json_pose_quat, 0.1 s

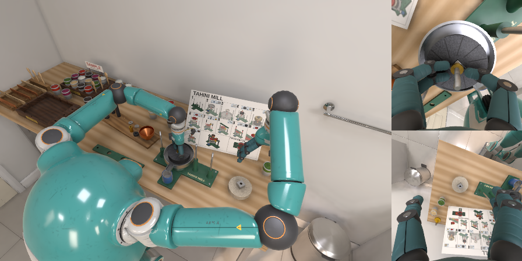R 416 -394 344, 0 -1 -100, -49 87 -1, 126, tips 0 -75 146, 12 74 147, -12 74 147. L 415 -23 106, -1 0 -100, -59 -81 0, 25, tips 0 22 130, 12 -20 131, -12 -20 131. Base. Camera -87 -462 926, 58 40 -71, 59 -81 3
{"right": {"position": [0.416, -0.394, 0.344], "rotation": [0.002, -0.253, 0.967, -0.003], "gripper": 0.126, "thumb": [0.000, -0.075, 0.146], "index": [0.012, 0.074, 0.147], "middle": [-0.012, 0.074, 0.147]}, "left": {"position": [0.415, -0.023, 0.106], "rotation": [0.000, 0.951, -0.309, -0.004], "gripper": 0.025, "thumb": [0.000, 0.022, 0.130], "index": [0.012, -0.020, 0.131], "middle": [-0.012, -0.020, 0.131]}, "base": [0.000, 0.000, 0.000]}

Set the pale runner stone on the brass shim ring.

{"right": {"position": [0.417, -0.394, 0.341], "thumb": [0.000, -0.074, 0.146]}, "left": {"position": [0.416, -0.023, 0.108], "middle": [-0.012, -0.021, 0.131]}}
